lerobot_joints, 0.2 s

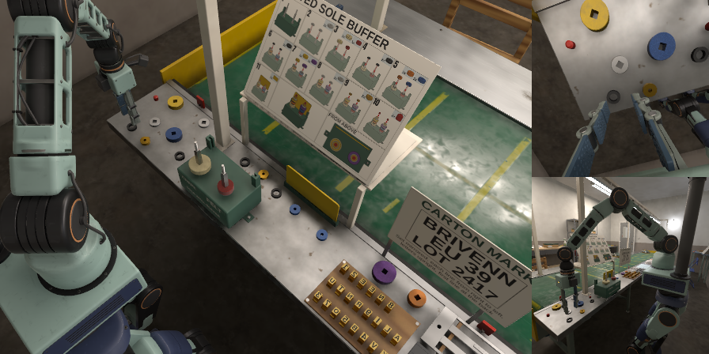R joints -47 51 4 90 -5 39 55, 381 419 78, -1 0 -100, -3 -100 0, 42. Torso joints 398. Base. Camera 36 -508 1060, 40 41 -82, 72 -70 0
{"j1.pos": -46.8, "j2.pos": 51.4, "j3.pos": 4.5, "j4.pos": 89.8, "j5.pos": -5.3, "j6.pos": 39.4, "j7.pos": 55.2, "grip.pos": 31, "t1.pos": 398.1, "forward.pos": 0.0, "left.pos": 0.0, "turn_left.pos": 0.0}

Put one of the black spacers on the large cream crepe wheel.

{"j1.pos": -47.8, "j2.pos": 55.9, "j3.pos": 4.5, "j4.pos": 86.8, "j5.pos": -6.0, "j6.pos": 37.5, "j7.pos": 54.6, "grip.pos": 31, "t1.pos": 398.2, "forward.pos": -0.1, "left.pos": 0.1, "turn_left.pos": 0.0}
